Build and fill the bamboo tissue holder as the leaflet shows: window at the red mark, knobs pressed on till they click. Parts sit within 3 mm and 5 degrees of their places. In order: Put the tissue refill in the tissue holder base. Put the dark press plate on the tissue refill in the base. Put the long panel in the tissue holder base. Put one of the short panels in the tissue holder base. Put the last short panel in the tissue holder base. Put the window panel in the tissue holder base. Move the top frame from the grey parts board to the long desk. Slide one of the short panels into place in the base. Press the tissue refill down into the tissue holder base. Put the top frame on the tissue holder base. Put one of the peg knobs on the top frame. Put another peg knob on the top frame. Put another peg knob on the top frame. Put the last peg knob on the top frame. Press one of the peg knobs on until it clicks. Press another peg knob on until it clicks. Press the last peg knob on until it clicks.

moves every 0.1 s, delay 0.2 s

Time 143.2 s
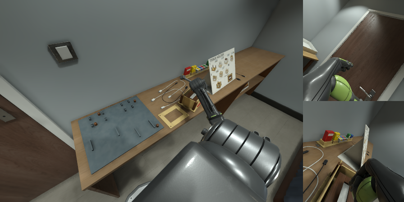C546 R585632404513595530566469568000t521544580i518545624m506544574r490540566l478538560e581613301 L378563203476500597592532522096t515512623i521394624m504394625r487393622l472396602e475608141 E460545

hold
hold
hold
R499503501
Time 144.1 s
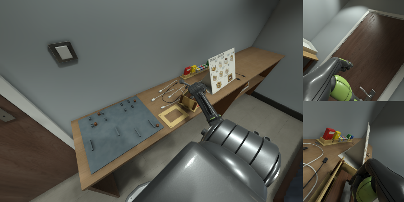C546 R586638405515594531565466568000t521544581i518547624m506544574r490540566l478538560e582614300 L378563203476500597592532522096t515512623i521394624m504394625r487393622l472396602e474608141 E460545

R499500505
R499499504
R499499503
R499499503
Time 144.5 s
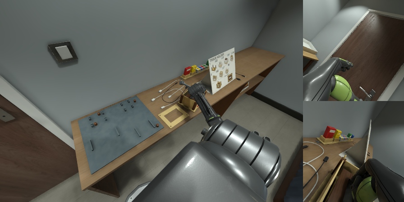C546 R587640407515594531565467568000t521544581i518547624m506544574r490540566l478538560e581614300 L378563203476500597592532522096t515512623i521394624m504394625r487393622l472396602e474608141 E460545

R499499503
R499499503
R499499501
R499499499
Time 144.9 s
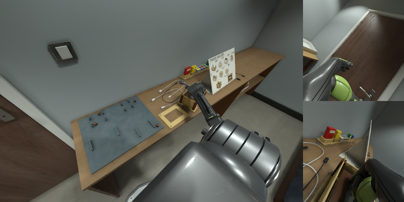C546 R587640408515594531565466568000t521544581i518547624m506544574r490540566l478538560e580614302 L378563203476500597592532522096t515512623i521394624m504394625r487393622l472396602e474608141 E460545

hold
hold
hold
R498493500
